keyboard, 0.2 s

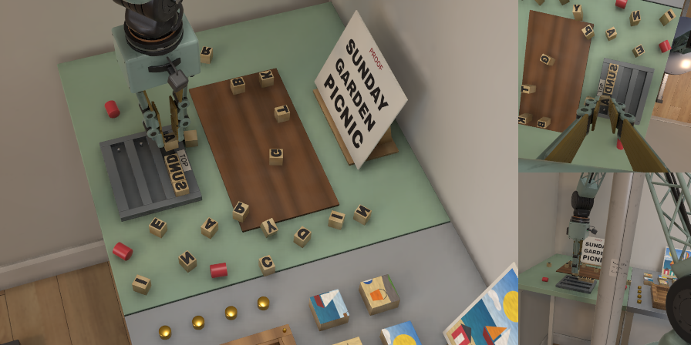R -147 1200 949, 1 100 1, -92 1 -38, 23. Camera 1274, 1 81 58, 100 -1 0

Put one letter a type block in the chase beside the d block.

> a2 f2 s2 e3 x11
